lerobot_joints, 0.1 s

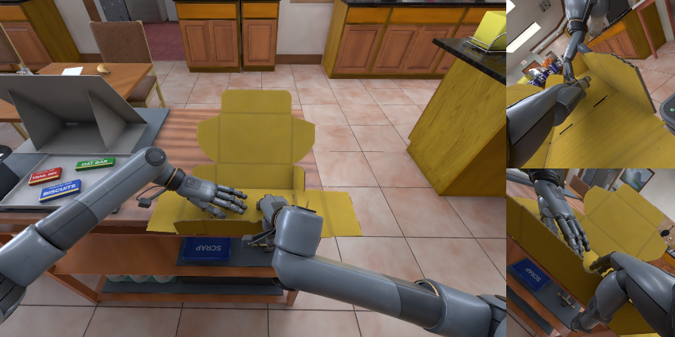R joints 23 42 -61 131 2 -81 70, 451 -37 864, 8 6 -100, 99 14 8, 96, tips 18 -8 122, 29 106 123, 6 107 124, -18 107 121. L joints 30 48 -34 96 104 -71 -67, 510 115 832, -5 -26 -96, 11 96 -27, 22, tips 58 -103 74, 33 -142 97, 6 -141 112, -22 -142 99. Torso joints 640. Base. Head 0 45. Camera 129 -1 1398, 71 0 -71, 0 -100 0
{"right_j1.pos": 22.8, "right_j2.pos": 42.3, "right_j3.pos": -60.7, "right_j4.pos": 131.0, "right_j5.pos": 2.3, "right_j6.pos": -81.2, "right_j7.pos": 69.6, "right_grip.pos": 100, "right_thumb_x.pos": 17.8, "right_thumb_y.pos": -7.5, "right_thumb_z.pos": 122.4, "right_index_x.pos": 29.0, "right_index_y.pos": 105.8, "right_index_z.pos": 123.2, "right_middle_x.pos": 5.6, "right_middle_y.pos": 107.1, "right_middle_z.pos": 124.3, "right_ring_x.pos": -18.0, "right_ring_y.pos": 107.3, "right_ring_z.pos": 120.9, "left_j1.pos": 30.0, "left_j2.pos": 47.6, "left_j3.pos": -33.7, "left_j4.pos": 96.1, "left_j5.pos": 103.6, "left_j6.pos": -71.5, "left_j7.pos": -66.8, "left_grip.pos": 23, "left_thumb_x.pos": 58.2, "left_thumb_y.pos": -103.2, "left_thumb_z.pos": 73.9, "left_index_x.pos": 33.3, "left_index_y.pos": -142.3, "left_index_z.pos": 96.8, "left_middle_x.pos": 5.6, "left_middle_y.pos": -140.8, "left_middle_z.pos": 112.4, "left_ring_x.pos": -21.6, "left_ring_y.pos": -142.1, "left_ring_z.pos": 99.1, "t1.pos": 640.1, "forward.pos": 0.0, "left.pos": 0.0, "turn_left.pos": 0.0, "pan.pos": 0.0, "tilt.pos": 45.0}

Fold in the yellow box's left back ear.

{"right_j1.pos": 23.1, "right_j2.pos": 42.0, "right_j3.pos": -60.1, "right_j4.pos": 129.8, "right_j5.pos": 5.2, "right_j6.pos": -81.1, "right_j7.pos": 68.9, "right_grip.pos": 100, "right_thumb_x.pos": 16.9, "right_thumb_y.pos": -8.5, "right_thumb_z.pos": 122.4, "right_index_x.pos": 29.4, "right_index_y.pos": 105.8, "right_index_z.pos": 123.1, "right_middle_x.pos": 5.6, "right_middle_y.pos": 105.0, "right_middle_z.pos": 126.0, "right_ring_x.pos": -18.3, "right_ring_y.pos": 107.5, "right_ring_z.pos": 121.4, "left_j1.pos": 28.3, "left_j2.pos": 52.5, "left_j3.pos": -30.8, "left_j4.pos": 98.0, "left_j5.pos": 104.9, "left_j6.pos": -73.2, "left_j7.pos": -65.0, "left_grip.pos": 21, "left_thumb_x.pos": 58.1, "left_thumb_y.pos": -103.2, "left_thumb_z.pos": 73.8, "left_index_x.pos": 33.4, "left_index_y.pos": -142.1, "left_index_z.pos": 97.0, "left_middle_x.pos": 5.6, "left_middle_y.pos": -142.9, "left_middle_z.pos": 110.9, "left_ring_x.pos": -21.6, "left_ring_y.pos": -143.7, "left_ring_z.pos": 97.5, "t1.pos": 639.7, "forward.pos": 0.1, "left.pos": 0.0, "turn_left.pos": 0.0, "pan.pos": 0.0, "tilt.pos": 45.0}
